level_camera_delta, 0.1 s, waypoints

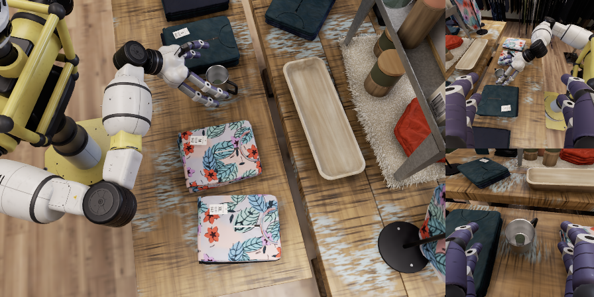R -77 1210 786, 71 66 24, 32 0 -95, 202, tips 29 -117 235, 29 117 235, -29 116 235, -29 -117 235. L -299 882 1042, 22 61 -76, -96 -1 -29, 202, tips 29 117 235, 29 -117 234, -29 -117 234, -29 117 234. Camera 1287, -2 93 37, 100 2 0

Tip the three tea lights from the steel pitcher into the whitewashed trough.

R503504501501500500500t500500500i500500500m500500500r500500500 L500500500500500500500
